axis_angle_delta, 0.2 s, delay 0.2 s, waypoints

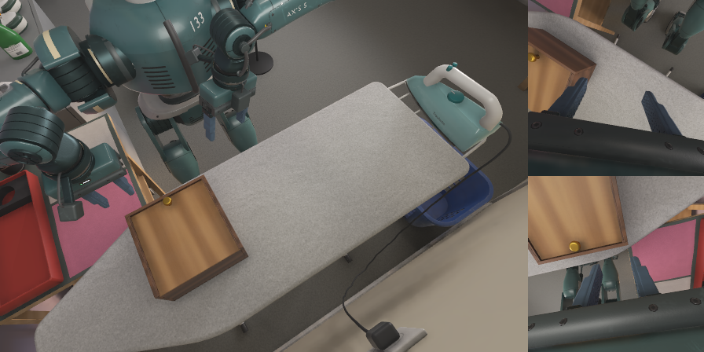R 339 -255 307, 0 1 -100, -3 -100 -1, 42. L 306 9 297, 2 -27 -96, -25 93 -27, 80. Base. Camera 693 -94 813, -40 19 -90, 52 85 -6

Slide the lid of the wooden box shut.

right position: -1.4 -3.6 1.7; rotation: -0.54 -0.84 -0.11 0.4
left position: 0.0 0.5 0.4; rotation: 0.73 0.67 0.11 1.3; gripper: 8.1
base: 0.0 0.0 0.0
